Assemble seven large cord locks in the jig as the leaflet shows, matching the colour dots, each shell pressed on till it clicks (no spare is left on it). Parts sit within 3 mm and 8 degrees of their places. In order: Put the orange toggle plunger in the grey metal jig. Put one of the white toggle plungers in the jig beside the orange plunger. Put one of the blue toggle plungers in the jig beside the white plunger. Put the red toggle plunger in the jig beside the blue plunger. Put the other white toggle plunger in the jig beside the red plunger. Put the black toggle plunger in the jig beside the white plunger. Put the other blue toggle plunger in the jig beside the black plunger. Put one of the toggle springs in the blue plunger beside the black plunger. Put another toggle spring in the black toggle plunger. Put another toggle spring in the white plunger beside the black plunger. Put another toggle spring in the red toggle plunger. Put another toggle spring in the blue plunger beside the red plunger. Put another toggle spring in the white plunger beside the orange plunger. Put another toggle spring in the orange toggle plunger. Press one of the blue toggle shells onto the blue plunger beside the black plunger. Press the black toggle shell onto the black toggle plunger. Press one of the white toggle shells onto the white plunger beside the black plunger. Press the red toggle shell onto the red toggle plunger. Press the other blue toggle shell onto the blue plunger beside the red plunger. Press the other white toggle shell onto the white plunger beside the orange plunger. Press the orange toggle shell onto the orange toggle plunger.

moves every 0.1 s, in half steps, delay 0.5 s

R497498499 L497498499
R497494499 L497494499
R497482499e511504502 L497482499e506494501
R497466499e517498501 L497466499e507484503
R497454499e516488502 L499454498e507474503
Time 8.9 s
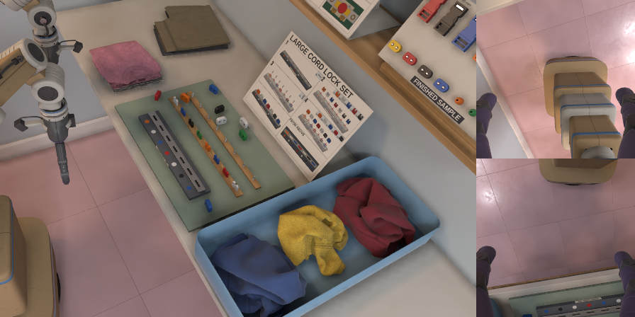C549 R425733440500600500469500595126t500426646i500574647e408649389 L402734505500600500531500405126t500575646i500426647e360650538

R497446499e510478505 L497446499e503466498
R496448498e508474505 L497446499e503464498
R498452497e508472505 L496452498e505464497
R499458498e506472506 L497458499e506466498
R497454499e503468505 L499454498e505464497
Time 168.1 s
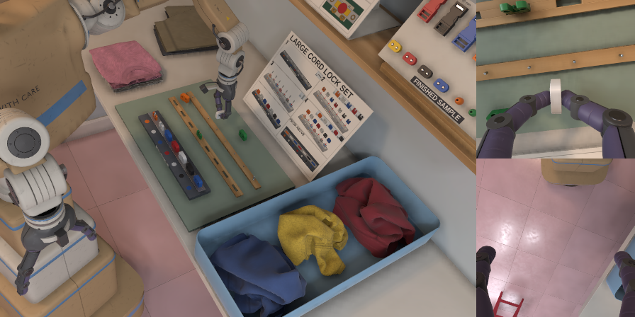C549 R449700352500600500562500579126t500426646i500574647e399624334 L521770534500600500463500593005t500511645i500490646e484657548

L429498474500576500500
L425496472498578501500
L422496471499574503500
L422498471500562500500
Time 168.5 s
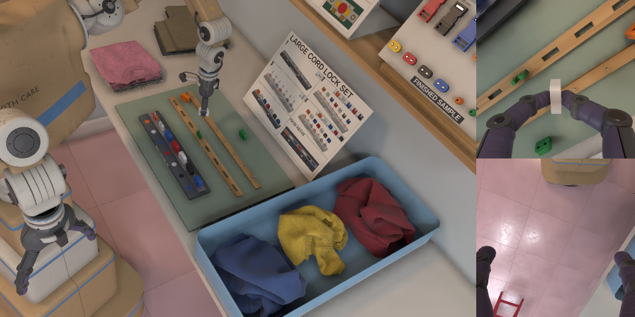C549 R449700352500600500562500579126t500426646i500574647e399624334 L505766528500600500516500599005t500511645i500490646e480651551

L427500471498550501500
L444502479498528501500
L464504488500510500500
L482502495500502500500
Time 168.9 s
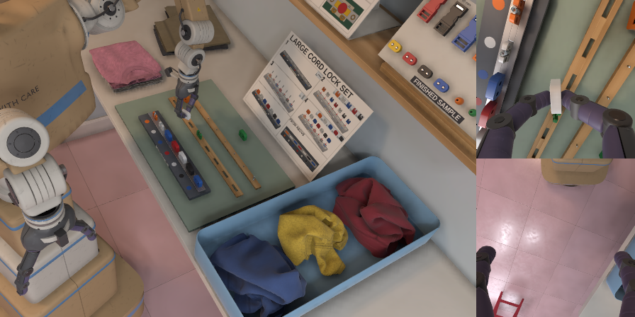C549 R449700352500600500562500579126t500426646i500574647e399624334 L491766523500600500565500576005t500511645i500490646e479649551

hold
hold
hold
hold
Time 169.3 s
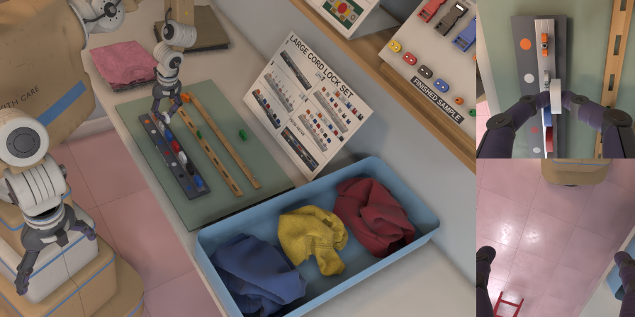C549 R449700352500600500562500579126t500426646i500574647e399624334 L478767518500600500584500554005t500511645i500490646e480650551

hold
L500498500
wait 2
L497498499
hold
L496498500
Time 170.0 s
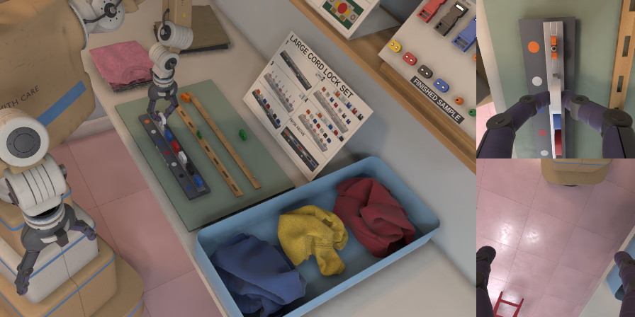C549 R449700352500600500562500579126t500426646i500574647e399624334 L477767518499600500585501553005t500511645i500490646e480651551

L496504500498500501500
L494508502496500505500
L496514500
L496516500
L497522499
L497524499
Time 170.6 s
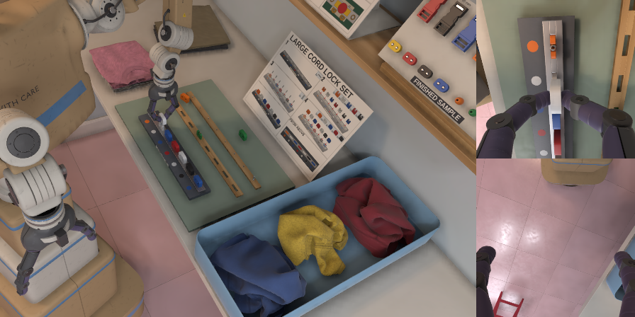C549 R449700352500600500562500579126t500426646i500574647e399624334 L477768518499600500585501553005t500511645i500490646e480651550

L497520499
L497514499
L497512499
L497514499
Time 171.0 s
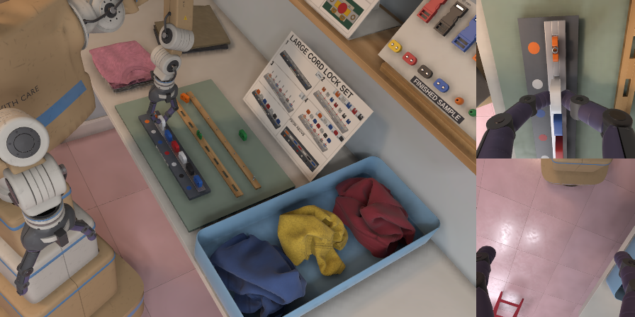C549 R449700352500600500562500579126t500426646i500574647e399624334 L476771518497600498585503553005t500511645i500490646e482654550

hold
hold
hold
L498498501
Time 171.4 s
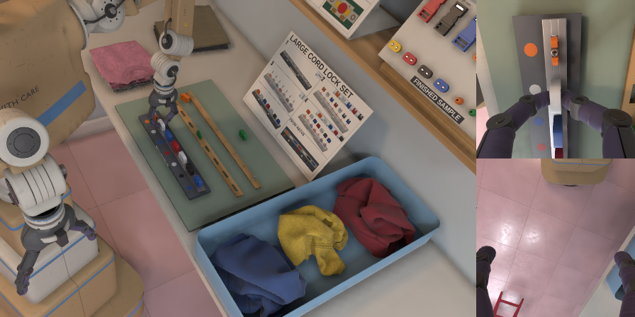C549 R449700352500600500562500579126t500426646i500574647e399624334 L476775518497600498585503553004t500511644i500490646e483657549

hold
hold
hold
L497496499
